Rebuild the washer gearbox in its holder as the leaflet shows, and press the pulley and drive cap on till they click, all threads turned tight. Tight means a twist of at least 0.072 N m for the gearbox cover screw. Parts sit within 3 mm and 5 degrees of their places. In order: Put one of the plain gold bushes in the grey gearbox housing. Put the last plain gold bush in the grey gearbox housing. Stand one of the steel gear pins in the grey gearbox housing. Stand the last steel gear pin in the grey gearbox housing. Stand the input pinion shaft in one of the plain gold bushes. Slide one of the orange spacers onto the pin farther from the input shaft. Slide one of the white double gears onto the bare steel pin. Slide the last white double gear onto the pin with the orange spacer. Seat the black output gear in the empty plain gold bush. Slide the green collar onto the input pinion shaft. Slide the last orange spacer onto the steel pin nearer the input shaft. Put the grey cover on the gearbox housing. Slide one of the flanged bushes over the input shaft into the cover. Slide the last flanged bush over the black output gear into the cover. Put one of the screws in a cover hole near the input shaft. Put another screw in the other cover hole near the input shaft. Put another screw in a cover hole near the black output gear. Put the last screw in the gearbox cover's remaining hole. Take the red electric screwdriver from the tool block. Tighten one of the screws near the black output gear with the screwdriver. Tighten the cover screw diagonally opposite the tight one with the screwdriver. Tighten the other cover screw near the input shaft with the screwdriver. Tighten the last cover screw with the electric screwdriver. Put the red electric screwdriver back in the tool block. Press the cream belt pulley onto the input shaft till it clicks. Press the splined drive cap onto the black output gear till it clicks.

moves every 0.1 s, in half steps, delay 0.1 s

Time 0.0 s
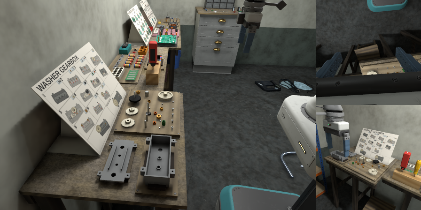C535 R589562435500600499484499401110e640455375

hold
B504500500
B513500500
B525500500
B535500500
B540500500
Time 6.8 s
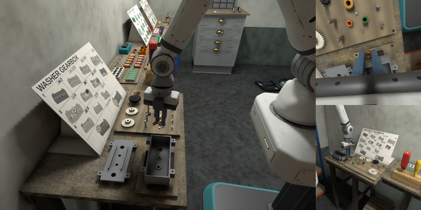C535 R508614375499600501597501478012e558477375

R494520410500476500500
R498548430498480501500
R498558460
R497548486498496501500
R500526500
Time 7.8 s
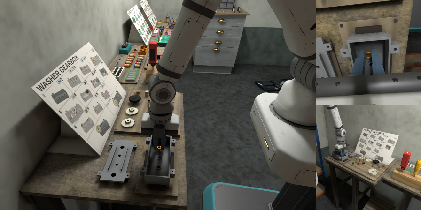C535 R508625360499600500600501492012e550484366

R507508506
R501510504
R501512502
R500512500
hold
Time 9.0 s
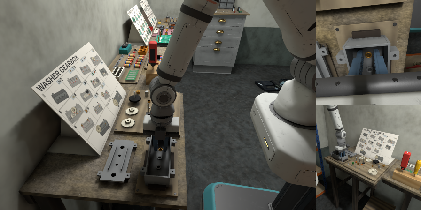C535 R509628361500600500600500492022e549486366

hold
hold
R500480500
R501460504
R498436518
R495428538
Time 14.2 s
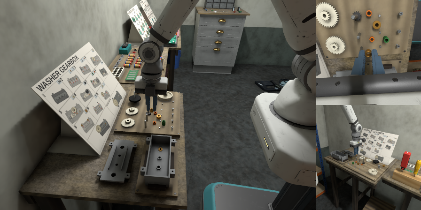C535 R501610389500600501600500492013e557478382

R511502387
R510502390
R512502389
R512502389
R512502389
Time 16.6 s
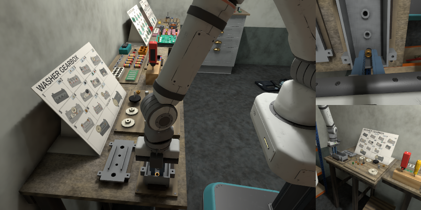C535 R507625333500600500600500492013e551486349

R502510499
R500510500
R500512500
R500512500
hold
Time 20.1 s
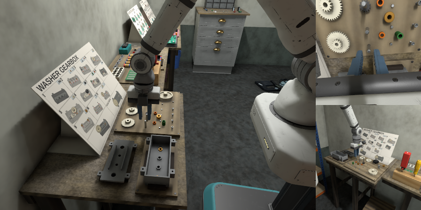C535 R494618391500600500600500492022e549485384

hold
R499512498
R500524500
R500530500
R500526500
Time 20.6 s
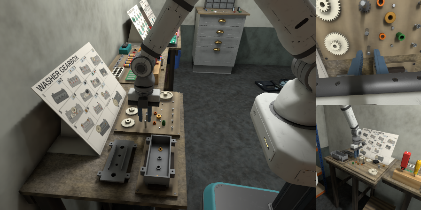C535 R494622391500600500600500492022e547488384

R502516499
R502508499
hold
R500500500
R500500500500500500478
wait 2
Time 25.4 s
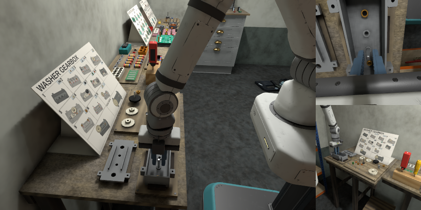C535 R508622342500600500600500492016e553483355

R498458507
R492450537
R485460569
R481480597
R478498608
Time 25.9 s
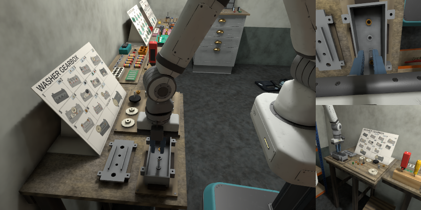C535 R505613352500600500600500492016e557478364

R477506611
R475508612500500500503
R478508613
R478508613
R477506611
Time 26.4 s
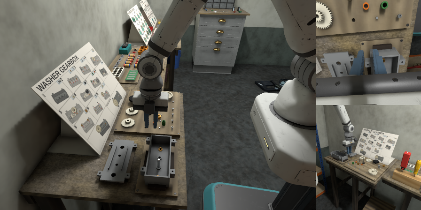C535 R499614384500600499600499492019e553481380

R479508604
R484514578
R488518549
R495512521
R498504507
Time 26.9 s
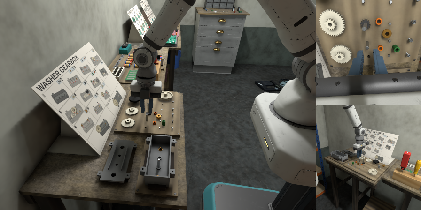C535 R495618401501600499600499492019e550486390

hold
hold
hold
R502512499
R502524499
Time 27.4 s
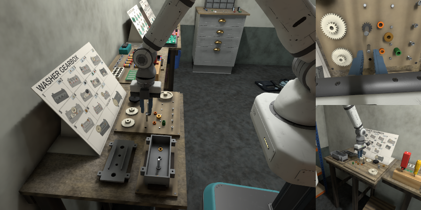C535 R495619402500600500600500492019e549486390

R500530500
R498526501
R500518500
hold
hold
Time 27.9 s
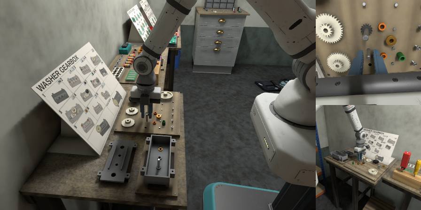C535 R495624402500600500600500492019e546490391

R500500500500500500481
hold
hold
hold
hold
hold
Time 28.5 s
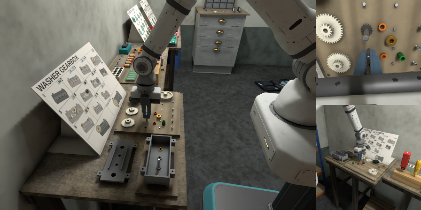C535 R495624402501600500600499492006e546490391

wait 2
R500478500
R502454495
R507434474
R515430448
R521448420
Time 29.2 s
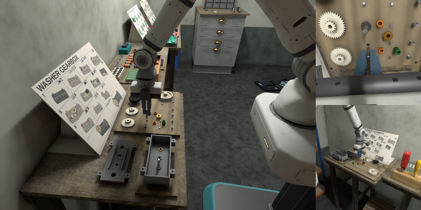C535 R495614398500600500600500492006e553482386

R525472401
R529490393
R530492393
R530492391
R529496393
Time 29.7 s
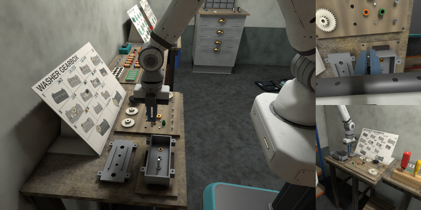C535 R503608372500600500600500492006e559476372

R525514401
R522534415
R514546446
R506544476
R503528497
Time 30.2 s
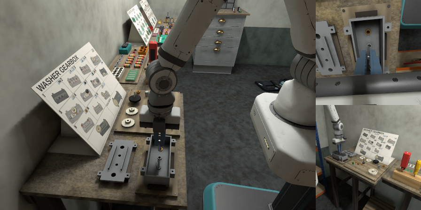C535 R508615352501600500600499492006e556479362

hold
hold
hold
R498502501
R500506500
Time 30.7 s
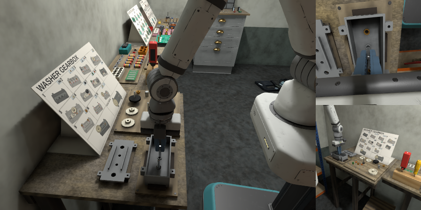C535 R508617352501600500600499492006e555480361

R500510500
R500514500
R500518500
R500518500
R500512500
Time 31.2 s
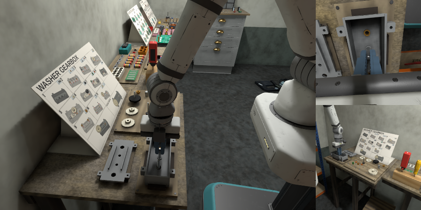C535 R508621352501600500600499492006e553482361

hold
hold
R500500500500500500510
hold
hold
hold
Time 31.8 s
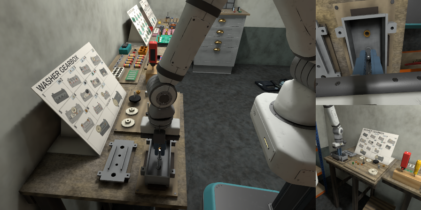C535 R508622352501600500600499492016e552483361

hold
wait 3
R500480500
R500460504
R495446527
R490446555
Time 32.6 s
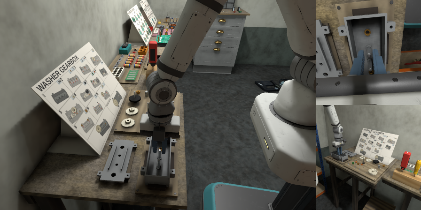C535 R508615354500600500600500492016e557478363

R485462580
R482480596
R478490602
R479490604502500499503
R481490603
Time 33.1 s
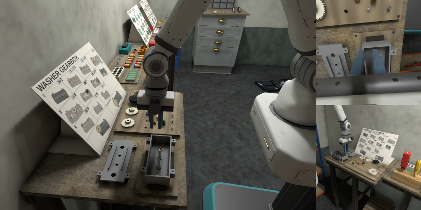C535 R503609375501600499600499492016e558476376

R479490604
R479490604
R481492603
R481496599
R482504590
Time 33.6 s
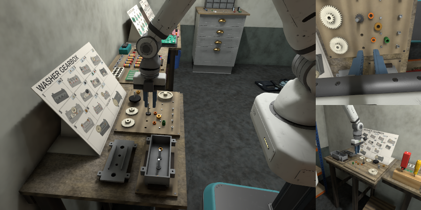C535 R498607402501600500600499492019e557479390

R487520562
R494530530
R498524507
R498508501501500502500
hold
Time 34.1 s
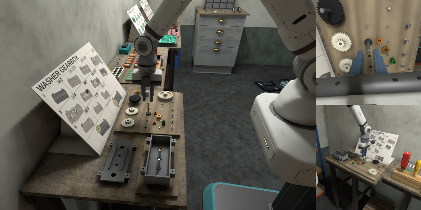C535 R495612413501600500600499492019e554483395

hold
R502514499
R502528499
R500534500
R500530500
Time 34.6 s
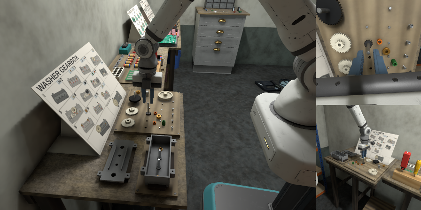C535 R495616413500600500600500492019e551486396

R500520500
R500508500
hold
R502500499500500500481
hold
hold
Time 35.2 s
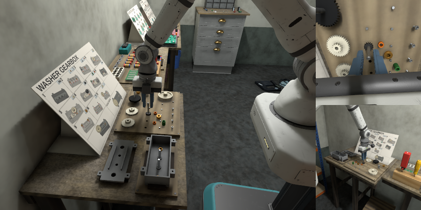C535 R495619413500600500600500492018e550487396

hold
hold
hold
hold
hold
R500480500
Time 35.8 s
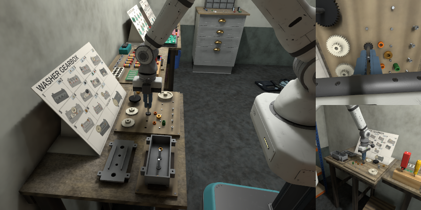C535 R496619413500600500600500492006e550487396

R500460496
R505442473
R509440443
R512456417
R512476401
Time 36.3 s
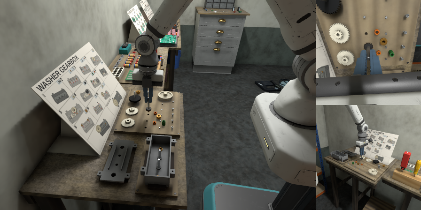C535 R498606400500600500600500492006e557479389

R514488394
R513488393
R514488394
R514486394
R514488394
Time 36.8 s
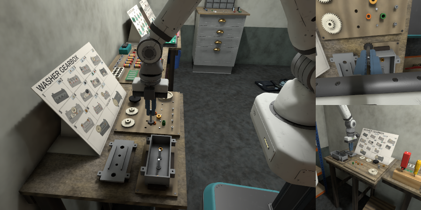C535 R501604375500600500600500492006e561474375

R514488394
R514488394
R514488394
R514490394
R515496396
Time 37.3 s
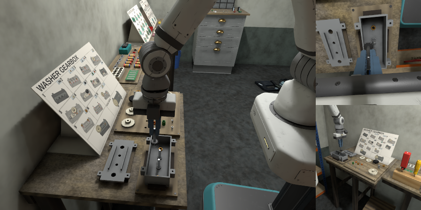C535 R505601347500600501600500492006e565473361

R512522412
R507550433
R504560464
R502548489
R502524499
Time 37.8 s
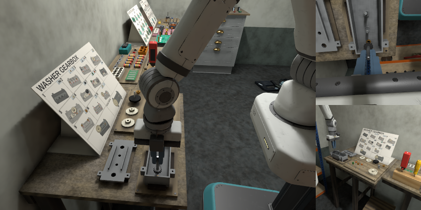C535 R507612333501600500600499492006e559479352

hold
R500500500
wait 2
R500502500
R501506502
R501510502
R500514500
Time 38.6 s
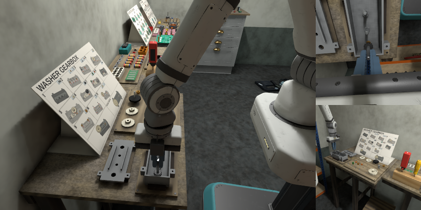C535 R507613333500600500600500492006e558480352

R500516500
R500516500
R500510500
hold
hold
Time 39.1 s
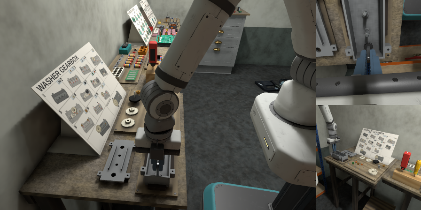C535 R507616333500600500600500492006e556482351

R502500499500500500510
hold
hold
hold
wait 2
R500478500
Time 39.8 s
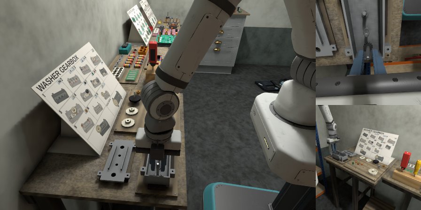C535 R507616333500600500600500492016e556481351

R500456504
R498442529
R498446558500502500503
R493474586500504500500
R493506603500506500504
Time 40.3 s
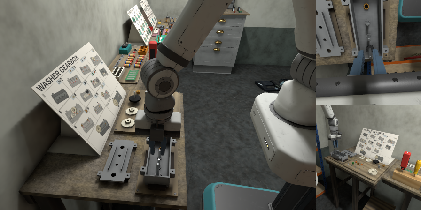C535 R506605344500600500600500491018e562475359

R494524609
R494524611502504499500
R494522611502506499500
R494522611500506500504
R494524611500506500500
